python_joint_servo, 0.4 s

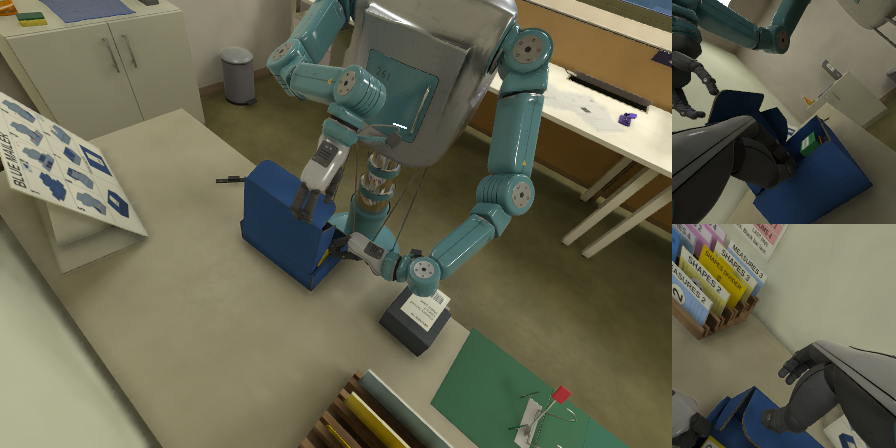R joints 72 -6 -62 75 24 -96 62, 548 68 275, -1 0 -100, 100 -2 -1, 50, tips 15 14 124, 21 79 125, 4 79 126. L joints 40 29 -46 57 126 -64 -101, 486 110 86, 7 -60 -80, -8 80 -60, 0, tips 13 -44 123, 20 -50 125, 4 -51 124. Torso joints 370. Base. Camera 902 276 728, -58 -27 -77, -56 81 15
right.servo_j([1.249, -0.101, -1.078, 1.311, 0.410, -1.667, 1.088])
right.gripper.move(0.050)
right.move_thumb(0.015, 0.014, 0.124)
right.move_index(0.021, 0.079, 0.125)
right.move_middle(0.004, 0.079, 0.126)
left.servo_j([0.698, 0.499, -0.806, 1.003, 2.193, -1.114, -1.765])
left.gripper.move(0.000)
left.move_thumb(0.013, -0.044, 0.123)
left.move_index(0.020, -0.050, 0.125)
left.move_middle(0.004, -0.051, 0.124)
torso.move(0.370)
base.move(0.000, 0.000, 0.000)

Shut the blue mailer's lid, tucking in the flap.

right.servo_j([1.287, -0.084, -1.184, 1.237, 0.627, -1.629, 1.140])
right.move_middle(0.003, 0.079, 0.125)
left.servo_j([0.698, 0.487, -0.814, 0.979, 2.182, -1.112, -1.772])
left.move_thumb(0.016, -0.048, 0.122)
left.move_index(0.021, -0.045, 0.124)
left.move_middle(0.004, -0.048, 0.125)
torso.move(0.368)
